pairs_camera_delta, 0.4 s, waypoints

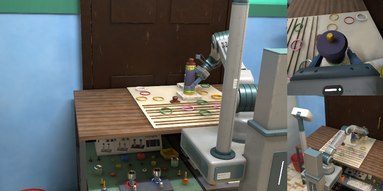R 274 -69 1880, -71 71 5, -25 -31 92, 80. Base. Camera 599, 3 -95 -31

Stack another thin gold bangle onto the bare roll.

position x=-9 y=-33 z=-14 rotation rx=+0.0 ry=+0.2 rz=-0.1 | base forward=+0 left=+0 turn_left=+0.0
